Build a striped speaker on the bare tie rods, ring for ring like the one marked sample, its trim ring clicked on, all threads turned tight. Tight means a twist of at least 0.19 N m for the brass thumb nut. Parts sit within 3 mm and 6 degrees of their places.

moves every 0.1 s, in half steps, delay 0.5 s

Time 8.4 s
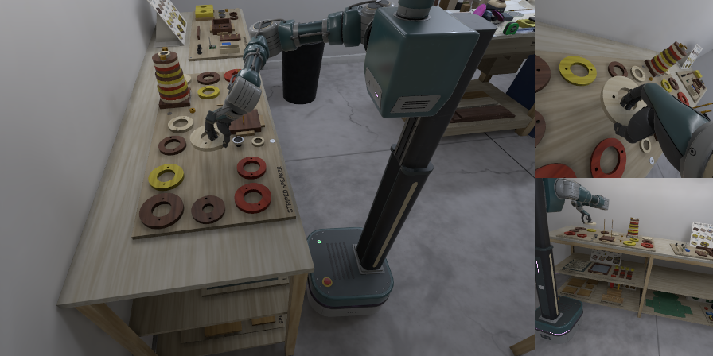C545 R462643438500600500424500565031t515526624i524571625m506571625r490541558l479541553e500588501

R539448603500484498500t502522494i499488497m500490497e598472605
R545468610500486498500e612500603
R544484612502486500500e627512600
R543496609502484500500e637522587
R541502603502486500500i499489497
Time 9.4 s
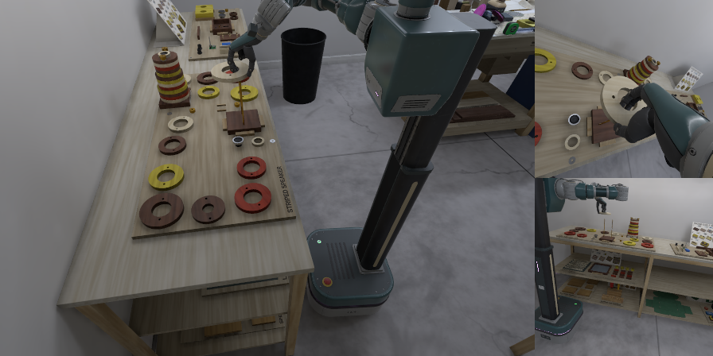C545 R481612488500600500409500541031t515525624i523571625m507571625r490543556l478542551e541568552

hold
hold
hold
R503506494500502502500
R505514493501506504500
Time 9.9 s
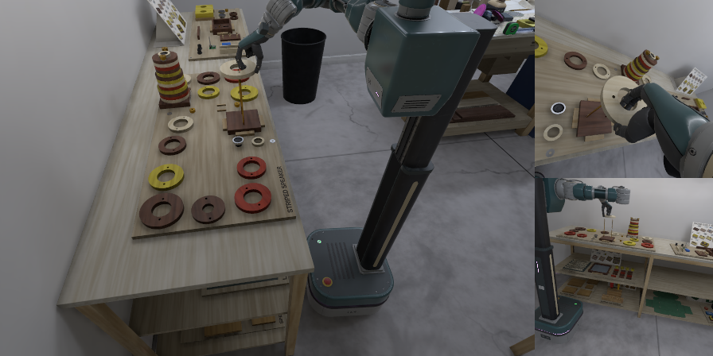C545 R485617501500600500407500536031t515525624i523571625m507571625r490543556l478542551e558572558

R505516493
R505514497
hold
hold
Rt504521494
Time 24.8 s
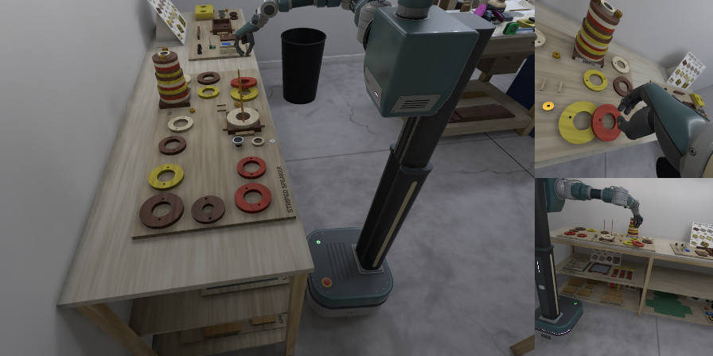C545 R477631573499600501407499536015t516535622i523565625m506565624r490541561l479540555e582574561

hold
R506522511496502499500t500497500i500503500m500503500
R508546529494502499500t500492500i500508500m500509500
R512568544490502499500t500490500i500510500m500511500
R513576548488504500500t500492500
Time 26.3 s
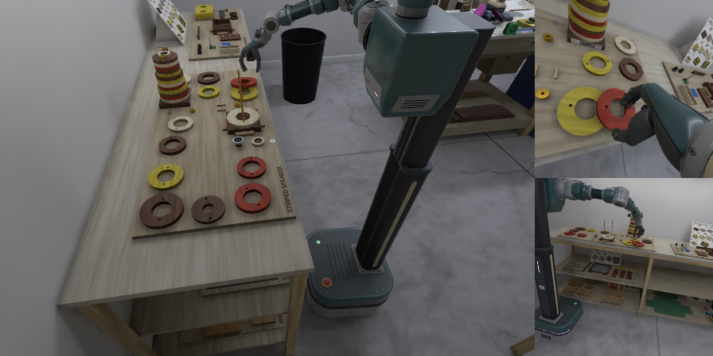C545 R482655582501599485410507542049t515515624i524579625m507579625r490540566l479539559e578574561

hold
hold
hold
R501500496
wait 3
R503514496
R501530496t500504500i500497500m500497500
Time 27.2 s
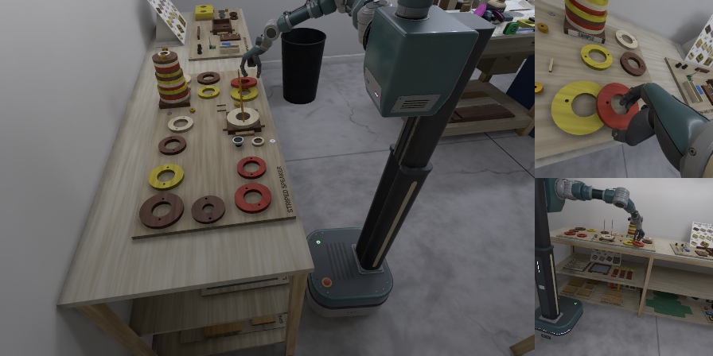C545 R482661583501599485410507542049t515515624i524579625m507579625r490540566l479539559e575575561

R501536494498500500500t500506500i500492500m500491500
R501530494i500493500m500489500
R503518492t500504500i500495500m500495500
Rt500499500i500499500
Rt501507499i500497500m500498499r500500499l500500499
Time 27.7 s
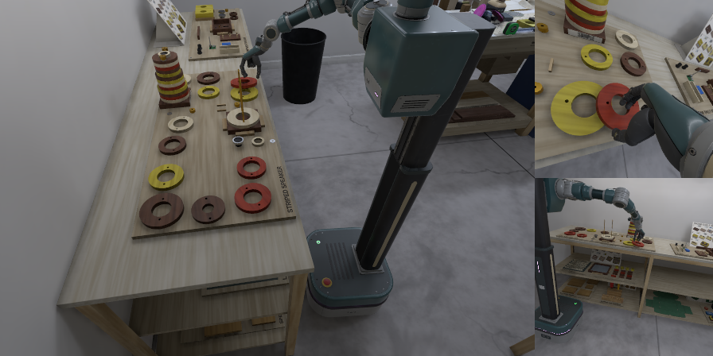C545 R482662583500599485410507542049t515515624i524579625m507579625r490540566l479539559e574575561

Rt501509498i499496499m499496498r500500497l500501498
Rt501510498i499495499m499495498
Rt500510499i499494499m500494499r500500497l500501498
Rt500511498i500494499m500494499r500501498l500500498
Rt501512498i500493499r500501498
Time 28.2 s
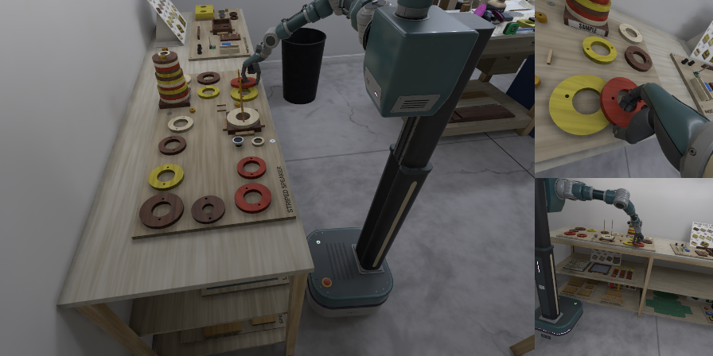C545 R482669583501599484410507542036t515520624i524571625m507571625r490540566l479539559e571576560

R503492494t501515497i500492498m500493498r500501498
R501464490t501516496i499491498m500492497l501500499
R503432480502500500500t501517496m499491497r500501498l501501498
R507408454504500501500t501518496i499490498
R506396430506498501500t501519496m499490497r500501498l500501498e554490502
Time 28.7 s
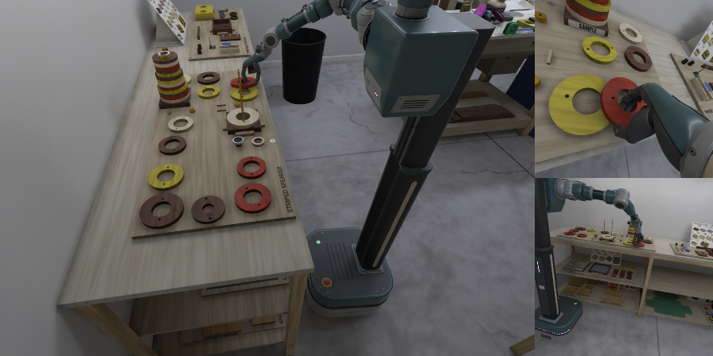C545 R482669583501599484410507542032t515522624i523570625m506569625r490541562l478540556e571576560

R506394418506498501500t502520495i499489498r500500498e548496501
R504396416506496501500t502521494i499489497m500489496r500501498l500501498e536498499
R505398414504496501500t502519495i499490497m500490496r500501498e525500498
R505398414504496499500t501516497i499492498m500492498r500501498l500501498
R507402410504498499500t501514497i499493498
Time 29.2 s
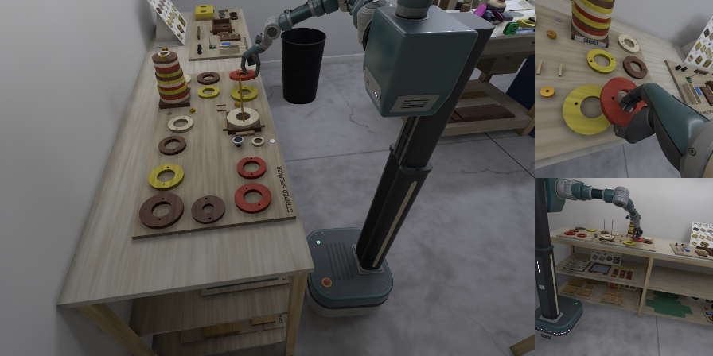C545 R482655576501599486410506542031t515523624i524569625m506569625r490542560l479541554e578574561

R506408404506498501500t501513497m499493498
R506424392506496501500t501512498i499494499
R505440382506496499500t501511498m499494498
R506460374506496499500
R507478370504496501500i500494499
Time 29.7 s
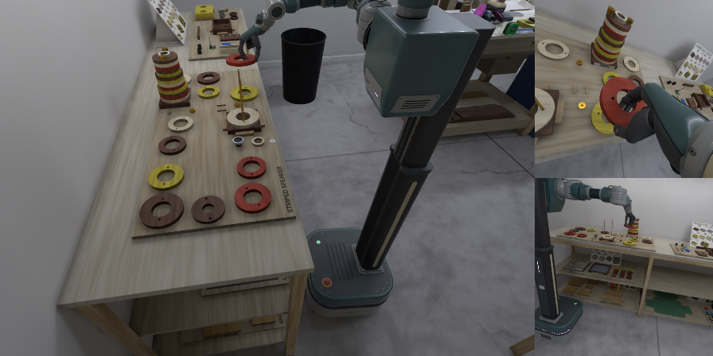C545 R483628555500600491408504540031t515523624i524569625m507569625r490543557l478542551e587573560

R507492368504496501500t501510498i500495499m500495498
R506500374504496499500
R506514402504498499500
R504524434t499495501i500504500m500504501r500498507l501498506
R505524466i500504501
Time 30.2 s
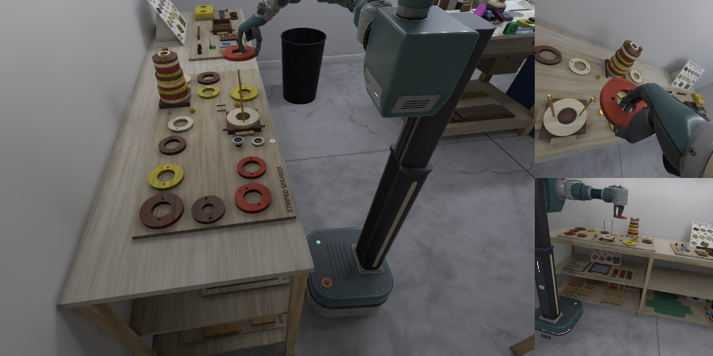C545 R484612526500600497408501538032t515522624i523569626m506569626r490543556l478542551e579573561

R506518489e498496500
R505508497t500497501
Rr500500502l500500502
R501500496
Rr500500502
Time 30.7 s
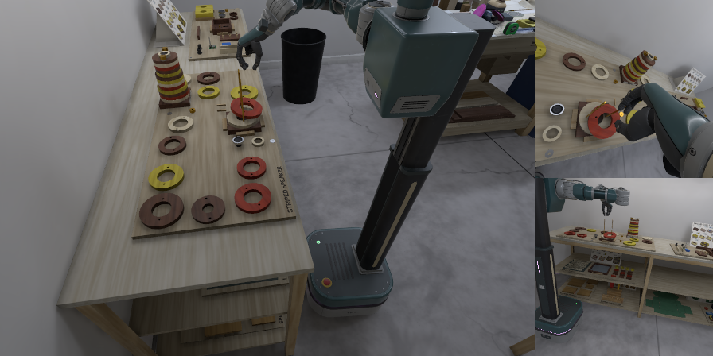C545 R485615501500600500407500537022t515529623i523566625m506566624r490541560l479541554e559574558

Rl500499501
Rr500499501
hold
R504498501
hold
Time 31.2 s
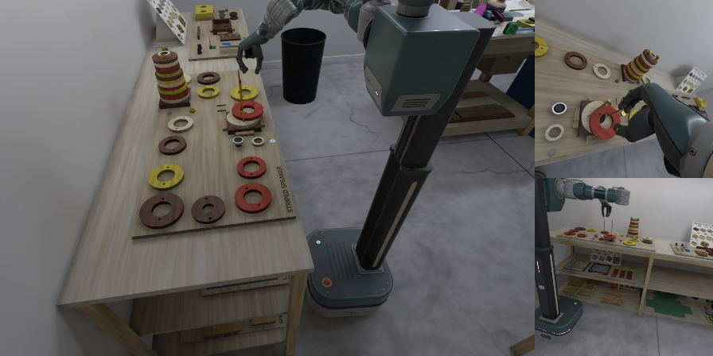C545 R485617501500600500407500537029t515525624i523569626m506568625r490541565l479540558e558573558

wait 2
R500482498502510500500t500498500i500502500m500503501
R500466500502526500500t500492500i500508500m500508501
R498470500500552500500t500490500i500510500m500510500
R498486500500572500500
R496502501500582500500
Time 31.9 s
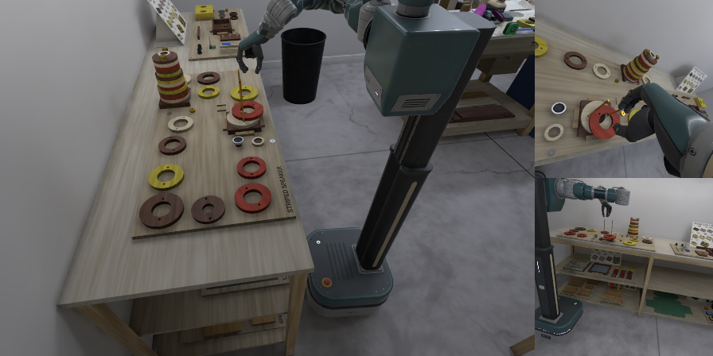C545 R486617501500600500407500536029t515525625i523569626m506568625r490540566l479539559e558573558

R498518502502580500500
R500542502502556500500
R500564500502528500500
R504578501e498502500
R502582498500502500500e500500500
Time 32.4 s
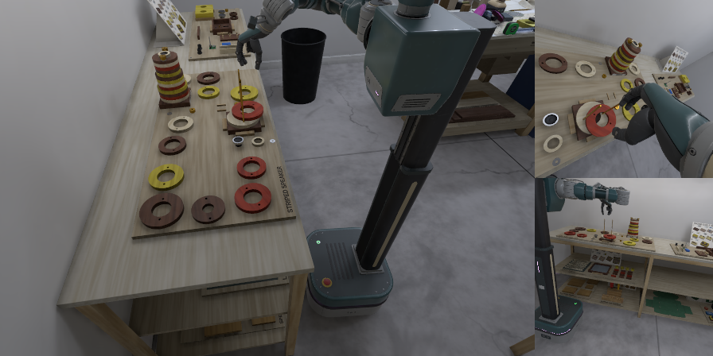C545 R485612502500600500424500565047t515516625i523578626m506578625r490540566l479539559e547573554

R503580496
R503582496
R501582496
R502580498
R503572496
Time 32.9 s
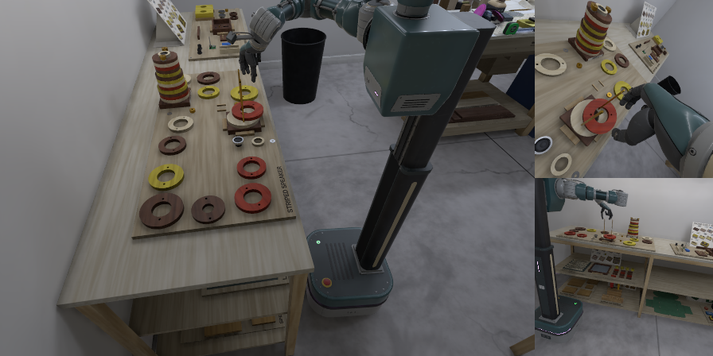C545 R484625502500600501457500590049t515515625i523579626m506579625r490540566l479539559e536576549

R503558496
R502532498
R502510498
hold
hold
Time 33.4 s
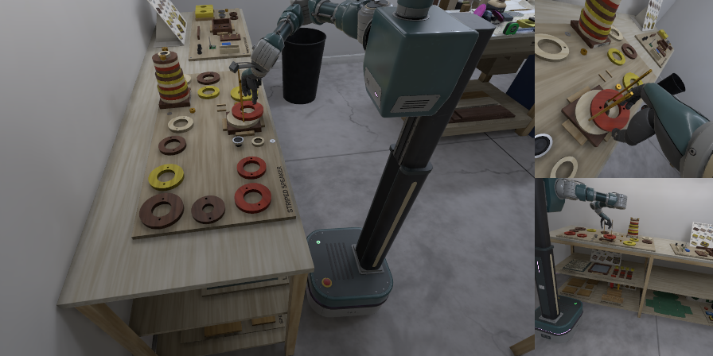C545 R484646502500600501457500590049t515515625i523579626m506579625r490540566l479539559e535582548

R502514500e502500502
R502530502500498500500e500502500
R502534500
R502528498t500504500i500497500m500497500
R503526496t500506500i500491500m500492500
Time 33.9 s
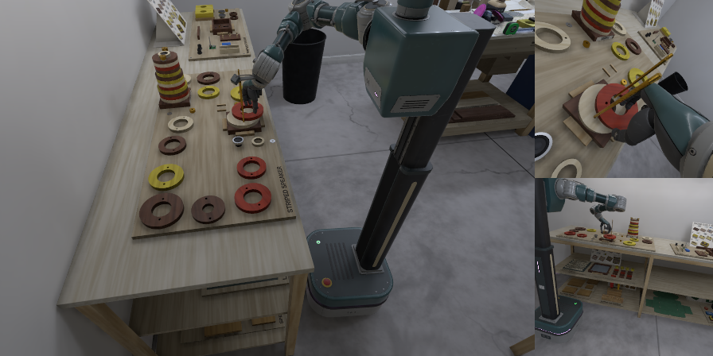C545 R484655502500600501457500590049t515515625i523579626m506579625r490540566l479539559e534585547

R504522499t500506500i500489500m500490500
R502514498t500505500i500494500m500495500
Rt500504500i500496500m500496500
Rt501506499i500495499m500497499
Rt502521495i499488497m500490497r500501498l500500498
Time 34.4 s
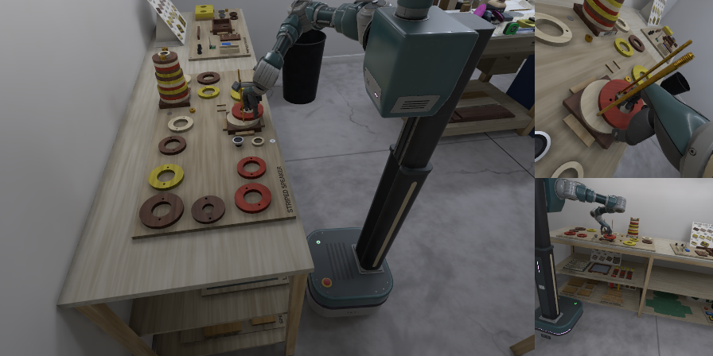C545 R484662503500600500457500590046t515516625i523577626m506577625r490540566l479539559e534587546

Rt503533488i498482494m499484494r500500497l501500497
Rm499485494
R502496500t502529491i498483495m499486495r500500497l501501497
R498480502t502527492i499484496r500500497
R493460505t502524493i499486496m500488496l500501498
R495446503t502520495i499488497m500490497r500500497l500500498
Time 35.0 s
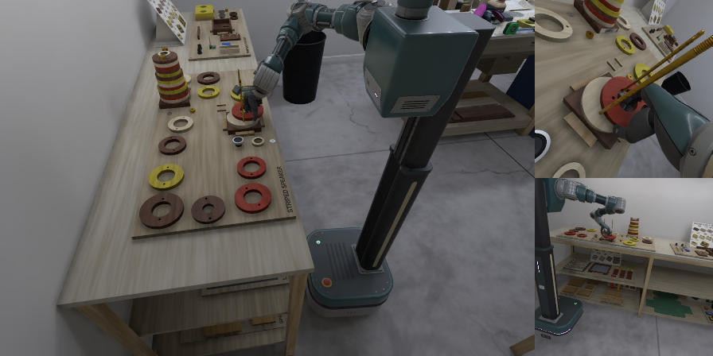C545 R484664503500600501457500590031t515522624i524569626m507569625r490540565l478539558e533588546

R500442500t502516497i499490498m500492498l500500498
R502462498t501512497i499492498m499494498r500501497l500501498
Rt501510498i499493498m499495498l500501498
Rt501508499i499495499m499496499
Rt502510499i500494499r499501499l500501499
